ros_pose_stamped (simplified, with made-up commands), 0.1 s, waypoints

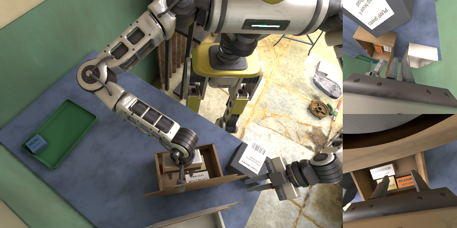R 438 -204 103, 22 3 -98, 14 -99 0, 60. L 478 12 146, 13 -69 -71, 98 19 0, 12. Base. Camera 553 -257 802, -44 3 -90, 0 100 3
right_pose: {position: {x: 0.4378, y: -0.2040, z: 0.1030}, orientation: {x: -0.991, y: -0.070, z: -0.110, w: 0.007}}
right_gripper: {position: 0.0597}
left_pose: {position: {x: 0.4777, y: 0.0118, z: 0.1458}, orientation: {x: 0.590, y: 0.712, z: -0.243, w: 0.294}}
left_gripper: {position: 0.0125}
base: {forward: 0.0000, left: 0.0000, turn_left: 0.000}

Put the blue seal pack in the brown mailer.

right_pose: {position: {x: 0.4375, y: -0.2802, z: 0.1039}, orientation: {x: -0.991, y: -0.084, z: -0.104, w: 0.008}}
left_pose: {position: {x: 0.4783, y: 0.0113, z: 0.1459}, orientation: {x: 0.590, y: 0.712, z: -0.243, w: 0.294}}
base: {forward: 0.0001, left: 0.0000, turn_left: 0.000}
